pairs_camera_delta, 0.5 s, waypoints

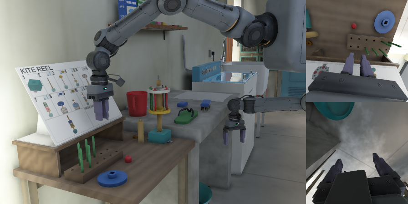R 447 217 1572, 3 98 21, 95 -9 30, 94. L -193 54 1078, 3 98 20, -52 19 -83, 23. Base. Camera 1147, -3 -98 -21

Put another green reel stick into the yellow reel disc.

R: position x=+0 y=+0 z=+0 | L: position x=-29 y=+63 z=-25 rotation rx=-0.2 ry=-3.7 rz=-0.6 grip=+3 | base forward=+0 left=+0 turn_left=+0.0
